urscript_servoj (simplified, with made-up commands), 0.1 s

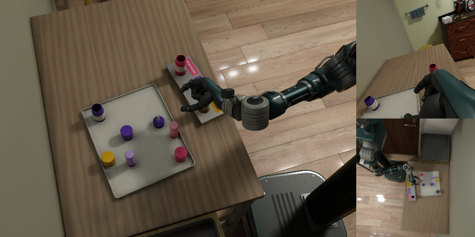R joints -8 12 -18 111 -51 -77 140, 490 -238 967, 83 -9 -56, -11 -99 0, 28, tips 15 17 125, 15 77 126, 6 43 74, -10 40 66, -21 39 60. Torso joints 860. Camera 615 297 1896, -9 -45 -89, -99 16 2
servoj([-0.1350, 0.2021, -0.3166, 1.9423, -0.8901, -1.3390, 2.4359])
rq_move(181)
set_thumb([0.015, 0.017, 0.125])
set_index([0.015, 0.077, 0.126])
set_middle([0.006, 0.043, 0.074])
set_ring([-0.010, 0.040, 0.066])
set_little([-0.021, 0.039, 0.060])
set_torso([0.860])

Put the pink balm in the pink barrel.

servoj([-0.0693, 0.2151, -0.4573, 1.8566, -0.9025, -1.4199, 2.5283])
rq_move(180)
set_thumb([0.016, 0.017, 0.125])
